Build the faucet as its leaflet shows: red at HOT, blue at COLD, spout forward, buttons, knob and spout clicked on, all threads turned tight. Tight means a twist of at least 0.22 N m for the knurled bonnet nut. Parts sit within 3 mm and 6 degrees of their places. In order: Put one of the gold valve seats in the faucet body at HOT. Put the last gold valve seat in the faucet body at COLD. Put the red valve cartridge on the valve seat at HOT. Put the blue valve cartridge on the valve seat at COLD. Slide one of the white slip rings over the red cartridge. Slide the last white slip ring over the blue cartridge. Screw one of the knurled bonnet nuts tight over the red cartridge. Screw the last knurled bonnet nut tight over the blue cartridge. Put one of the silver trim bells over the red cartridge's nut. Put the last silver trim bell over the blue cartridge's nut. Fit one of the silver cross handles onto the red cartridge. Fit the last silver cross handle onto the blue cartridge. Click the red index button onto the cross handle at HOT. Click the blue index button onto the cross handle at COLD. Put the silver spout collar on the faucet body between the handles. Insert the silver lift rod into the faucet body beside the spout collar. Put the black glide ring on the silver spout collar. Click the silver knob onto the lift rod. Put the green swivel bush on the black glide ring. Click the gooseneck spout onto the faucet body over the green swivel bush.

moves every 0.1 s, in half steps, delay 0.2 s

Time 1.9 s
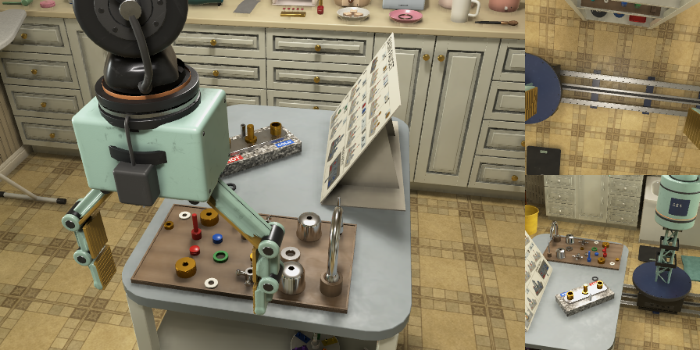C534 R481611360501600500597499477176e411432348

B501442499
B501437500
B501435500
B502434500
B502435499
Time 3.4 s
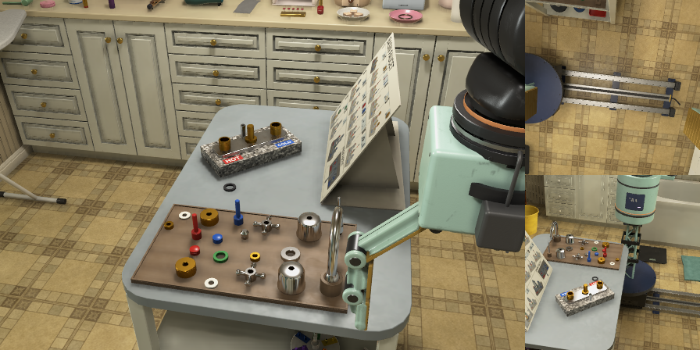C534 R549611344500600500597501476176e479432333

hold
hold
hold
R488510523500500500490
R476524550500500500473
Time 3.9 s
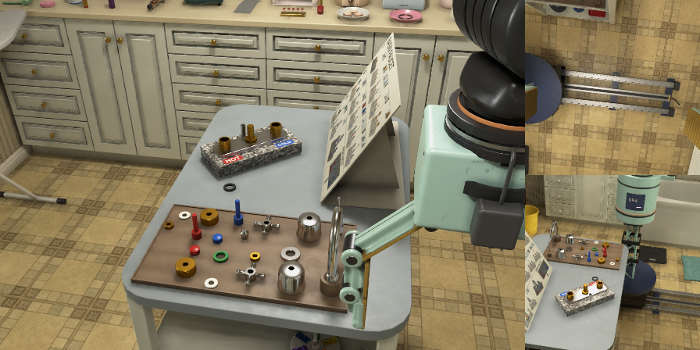C534 R549611344500600500597500476176e479432333

R462536575
R458540586500500500460
R453542593502500501469
R454542595502500501467
R452542595
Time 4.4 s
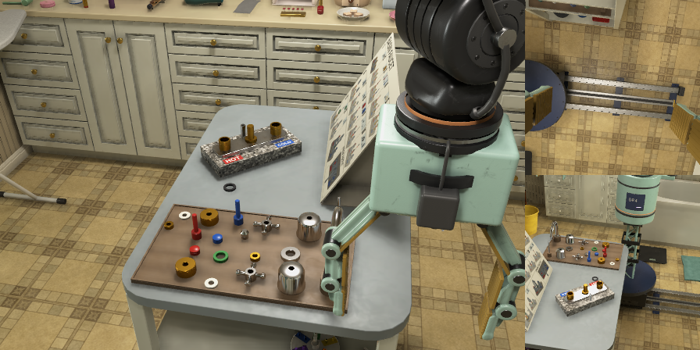C534 R540619362500600499597500476134e481435345

R451542596504498500479
R453542597
R452544595504500502475
R452544595
R452544595504500502476
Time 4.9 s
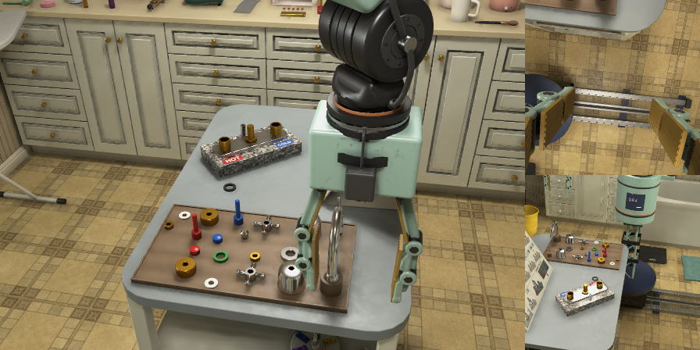C534 R528631387501600498597499476090e482440364

R452542595
R453544597505500502476
R453544597
R452544595504500502476
R452544595
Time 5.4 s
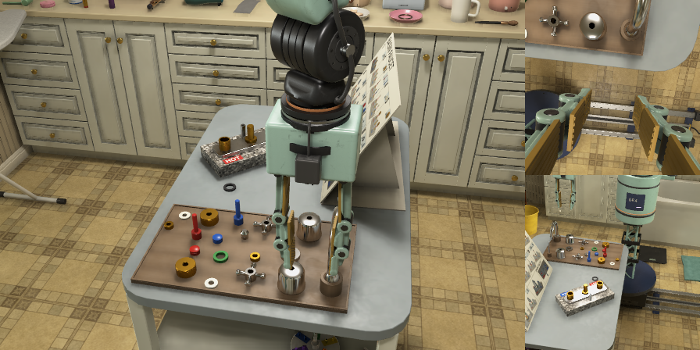C534 R516642412500600498597499476049e481448385

R453544597
R453542597
R453542597
R453544597
R454546594
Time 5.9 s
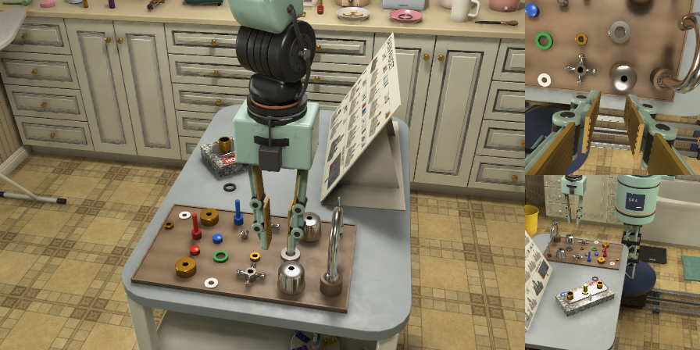C534 R504653436500600498597499476033e476458406

R462548577
R472548558
R484544532
R494534515
R499520502
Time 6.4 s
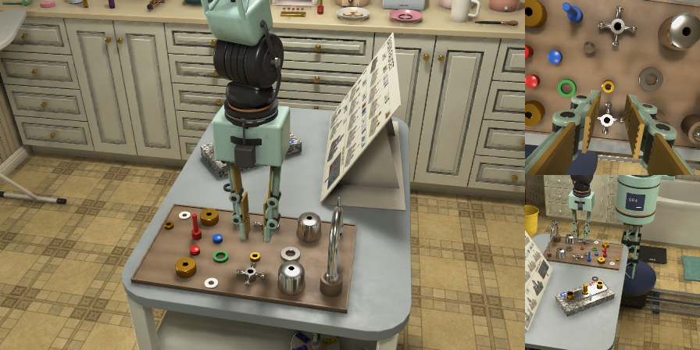C534 R496665454500600498597499476033e472470422

hold
hold
hold
R497516501503500499500
R495534502
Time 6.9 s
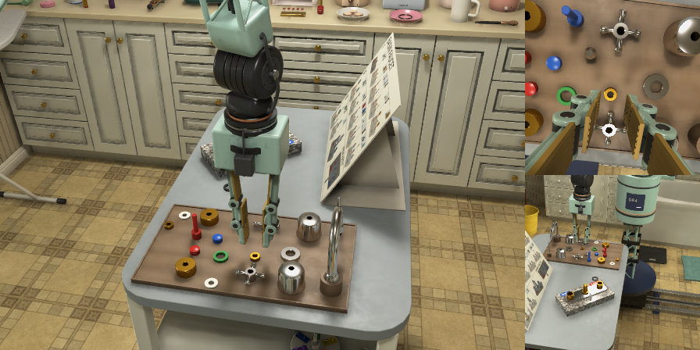C534 R496668454500600499597500476033e474471423

R495546502
R497546503502498501500
R499536502
R500526500
hold
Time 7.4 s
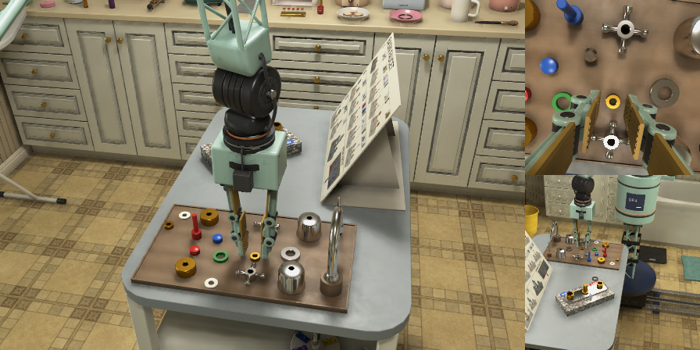C534 R495678454500600501597500477033e477479428

R500502500
hold
hold
R500500500500500500467
hold
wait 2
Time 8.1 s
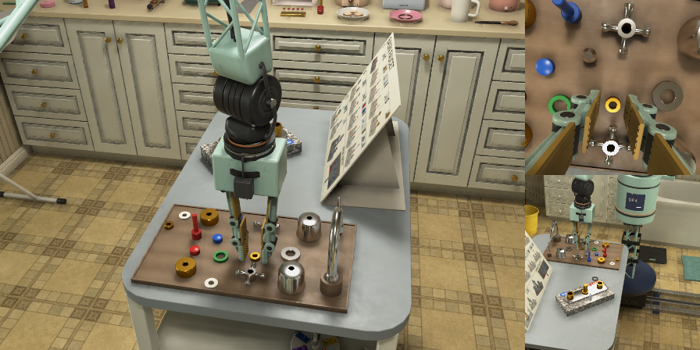C534 R495679454500600501597500477033e477480429

hold
hold
hold
hold
R500476500
R498448505
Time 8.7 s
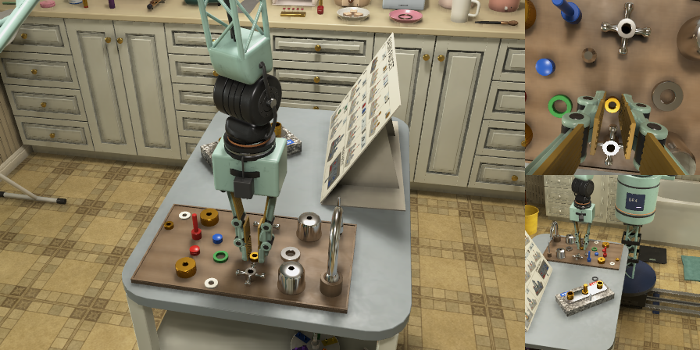C534 R495679454500600501597500477019e477480429

R494422524500496500500
R491416546498492499500
R486426572497488501500
R481444592497486501500
R477468608499484502500
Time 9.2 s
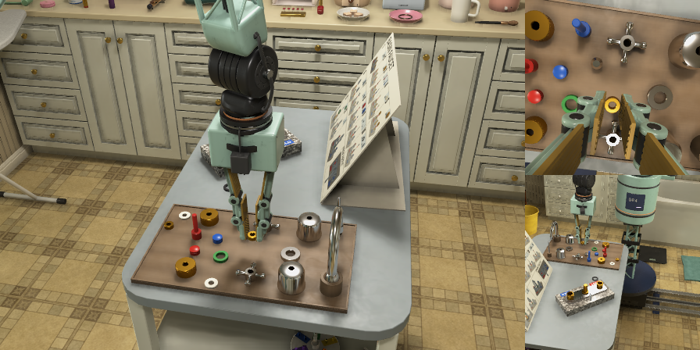C534 R493663461501600501598500480019e468468424

R476482614500482500500
R476490614502482501500
R476496614504482500500
R475498616504482500500
R474498613504482500500
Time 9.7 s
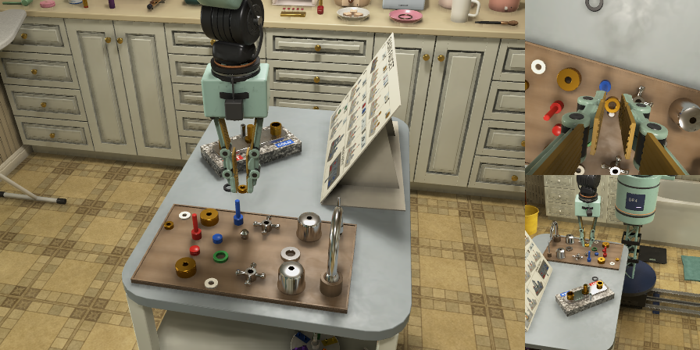C534 R488656488500600498600500495019e458473434

R475498616504482500500
R476498614504482502500
R476496614504482500500
R474498613504482500500
R474498613504482500500
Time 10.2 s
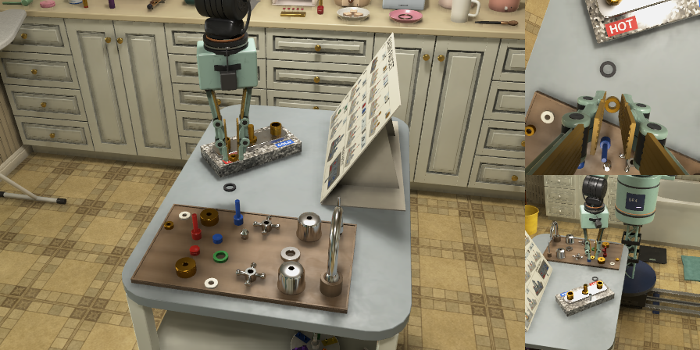C534 R482655517500600498599501511019e451485447

R476500610504482500500
R480510596504484500500
R484522576504488500500
R492532547
R498532519506498501500
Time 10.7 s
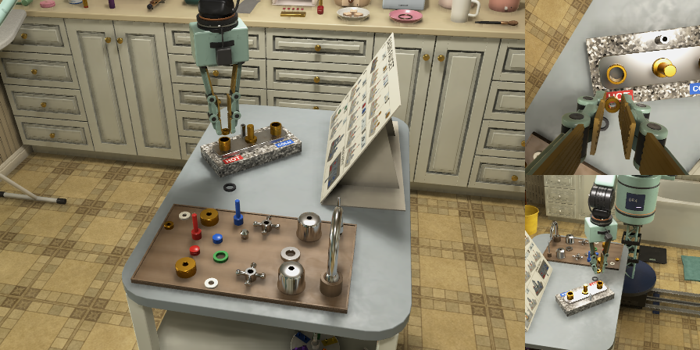C534 R476655544500600498596501527019e446501458

R501520503
R501506498504500500500
R501500498
hold
hold
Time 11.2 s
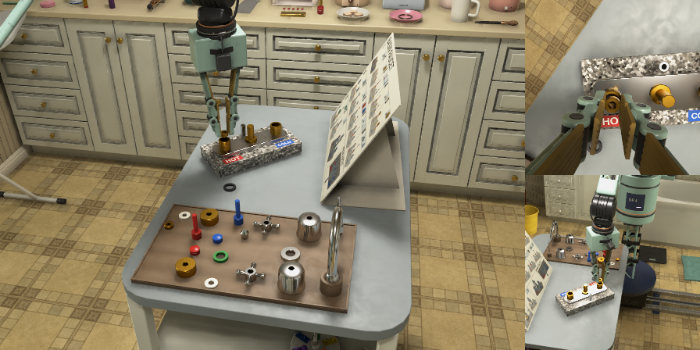C534 R475660548500600500596500528019e446503459

R500504500
R498508499498500499500
R498512499
R498512499
R501510498
